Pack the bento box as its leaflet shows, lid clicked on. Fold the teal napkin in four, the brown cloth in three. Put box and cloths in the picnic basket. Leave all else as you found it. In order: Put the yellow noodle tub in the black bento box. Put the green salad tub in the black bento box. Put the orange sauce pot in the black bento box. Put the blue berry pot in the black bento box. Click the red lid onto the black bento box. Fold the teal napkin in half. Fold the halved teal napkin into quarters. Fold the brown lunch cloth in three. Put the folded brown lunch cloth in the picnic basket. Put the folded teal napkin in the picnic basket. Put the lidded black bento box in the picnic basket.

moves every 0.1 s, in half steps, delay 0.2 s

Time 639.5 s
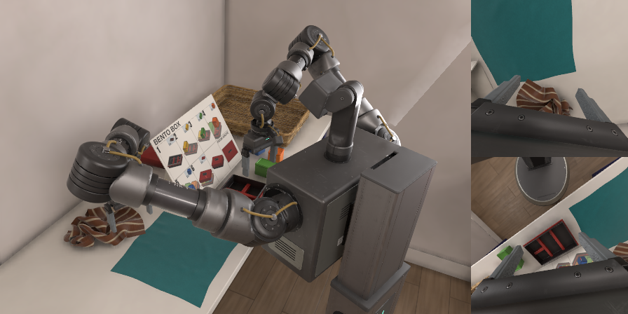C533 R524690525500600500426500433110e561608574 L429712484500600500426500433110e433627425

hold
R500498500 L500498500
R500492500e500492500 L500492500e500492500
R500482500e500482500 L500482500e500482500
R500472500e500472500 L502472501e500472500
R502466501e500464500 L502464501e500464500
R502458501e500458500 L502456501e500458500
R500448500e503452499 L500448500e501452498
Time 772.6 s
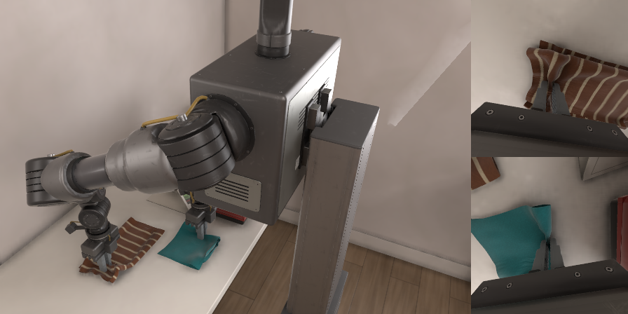C533 R478746504500600500550500587006e485646559 L409745469499600500540500592012e408633425

hold
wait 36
L500506500
R500492500 L502494501
R499474497 L503476503
R495446491 L504448511500500500500
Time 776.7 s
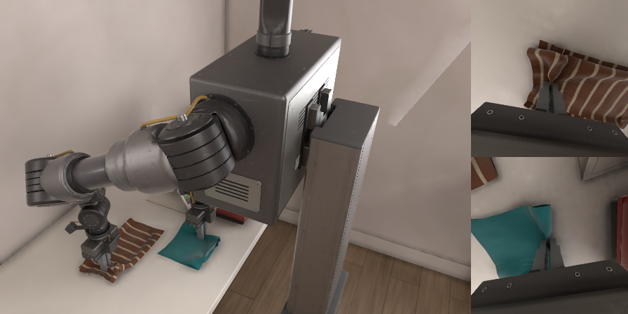C533 R478745504500600500550500586006e485646559 L409745469500600500540500592005e408633425

R492422488 L507422514
R493414486e458452496 L507414514
R493422486e459452492 L508422512
R497450492e473468492 L506450507
Re486484496
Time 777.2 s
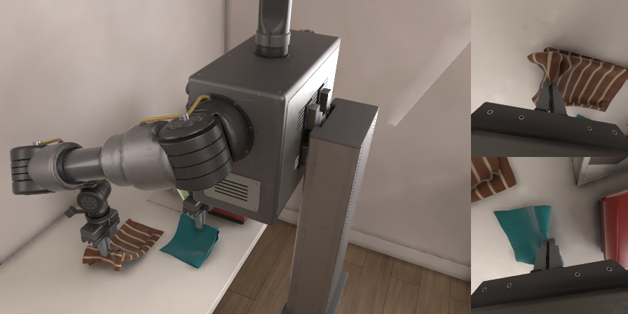C533 R477731502500600500550500587003e480640559 L410731472500600500540500592005e404625424

L500498500
hold
hold
hold
hold
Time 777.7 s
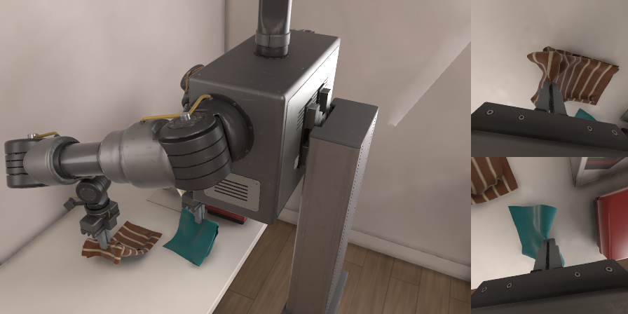C533 R477726501500600500550500587003e476635558 L410726473500600500540500592005e402621424

hold
R500500500
hold
R501490498 L500488500
R501474498 L500470500
R498448499e465446495 L500438500
R498420499e445408490 L500406500
R494396499e437380484 L500380500
R487382499e441364484 L500364500
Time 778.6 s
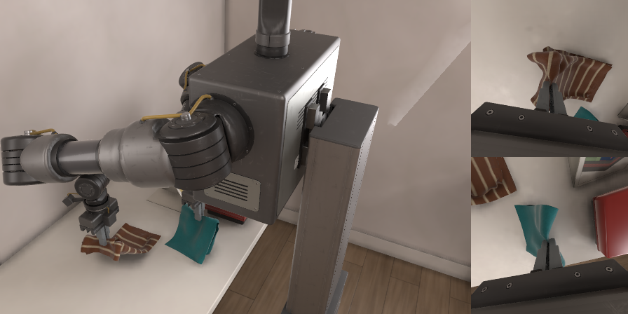C533 R477722501500600500550500586003e474631558 L410721473500600500540500592005e401617423

R468384498e451354482 L503358495
R440394496e468366488 L503354488e483384479
R421412494 L506362468498504499500e488374468
R418428495 L511372443498510499500e492364450
R434446496 L514386427498514499500e497378435
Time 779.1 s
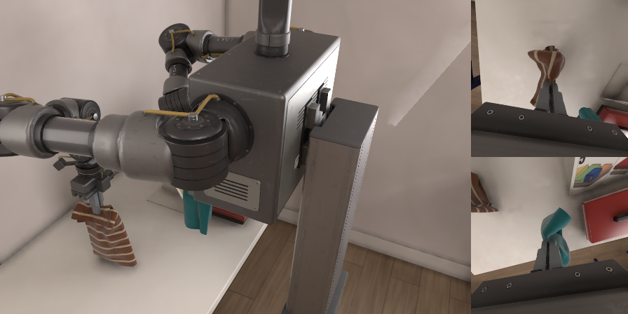C533 R471696501500600500550500587003e461600554 L411689472499600501540500592005e396595419

R453464496 L516398423498514499500e500402428
R476480495 L514422436498510499500e503434437
R487490499 L509446456499508497500e504456453
L506470477
hold
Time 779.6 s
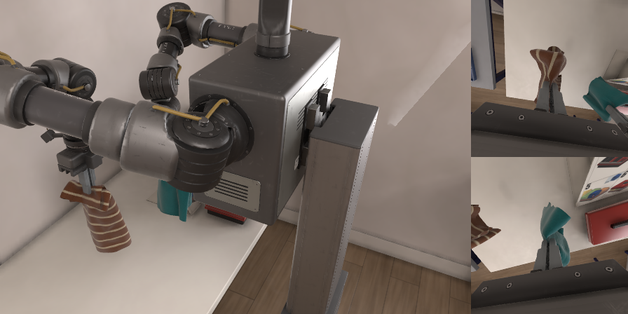C533 R456683500500600500550500586003e461587554 L414662456499600500549500587005e395567403

L500496500
hold
hold
hold
hold
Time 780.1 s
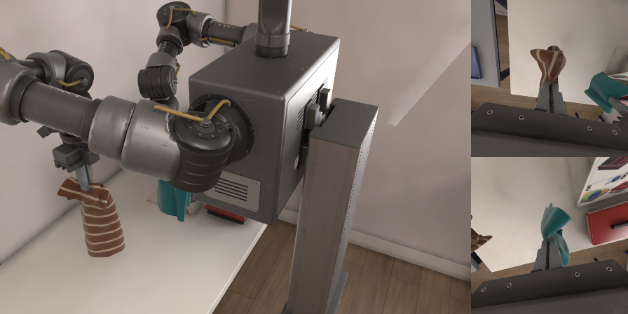C533 R456683500500600500550500587003e461587554 L414659454500600500550500587005e395566401

hold
hold
B499500496
B498500489
B497500481
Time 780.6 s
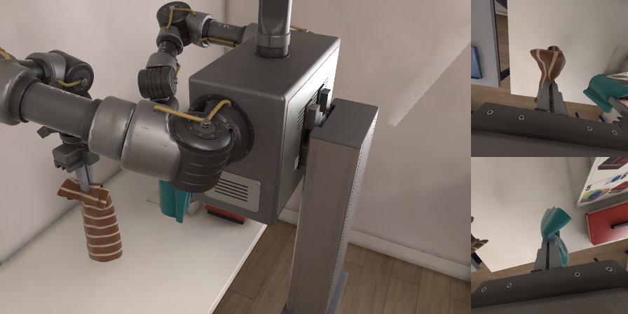C533 R456683500500600500550500587003e461587554 L414659454500600500550500587005e395566401

B496500473
R504500502 B494500466
L503500503 B493500459
R504500502 B492500453
B491500446
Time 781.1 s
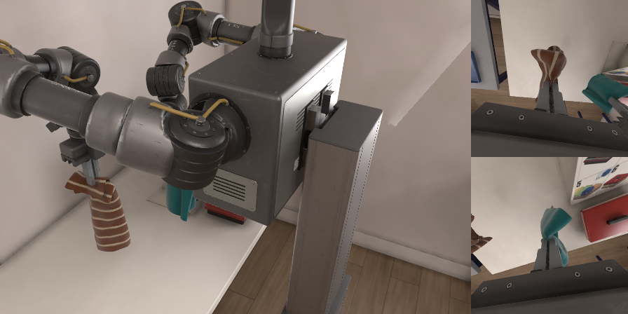C533 R462683504500600500556500583003e471587558 L417659461500600500556500583005e394566410

B489501440
L502498501 B488501435
B488501430
B487501425
R502500501 B486501422
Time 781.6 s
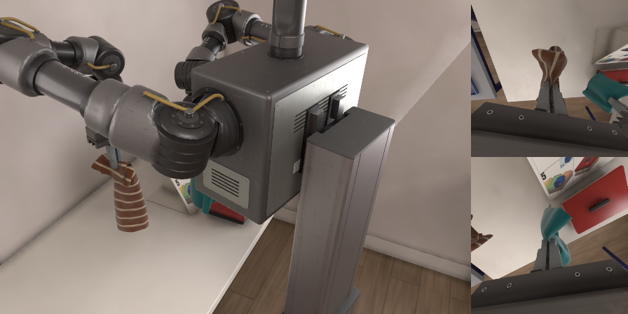C533 R480683514500600500571500570003e499587565 L427659481500600500571500570005e395566435

L502500501 B486501419
B486501416
B485501413
B484501412
L501498498502502501500 B485501412
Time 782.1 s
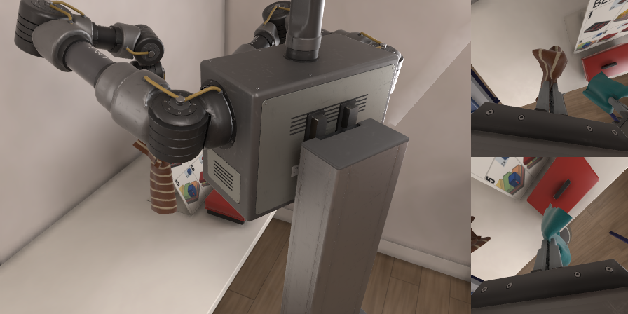C533 R512683522500600500590500544003e550587563 L451659507500600500590500544005e408566477

R501498498 B485501411
B485501411
B485501414
B485501415
B485501417
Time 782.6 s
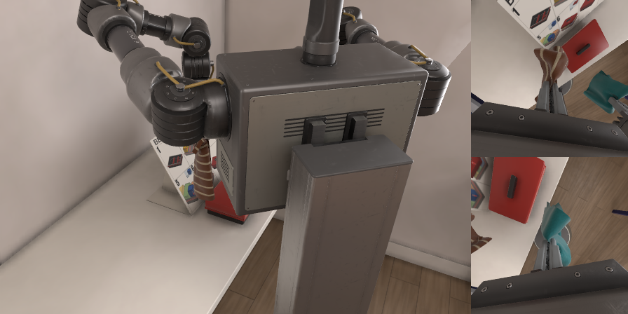C533 R545683519500600500599500514003e594587546 L482659524500600500599500513005e432566509

B486501420
B487501426
B488501429
B489501435
B490501440
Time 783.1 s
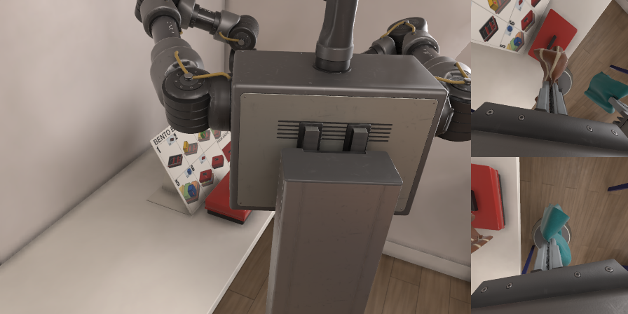C533 R572683508500600500599500485003e626587521 L514659530500600500599500485005e461566530

B490501446
R498500499 L498500499 B491501453
B492501459
L496500498 B494501466
R497500501 B496501473
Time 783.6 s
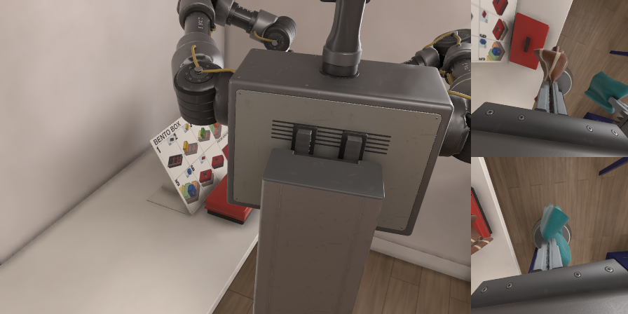C533 R589683495500600500594500466003e643587499 L536659529500600500594500465005e482566539

B497500481
L499500502500498500500 B498500488
R497500501 L497500501
R497498501 B504500499
B509500500
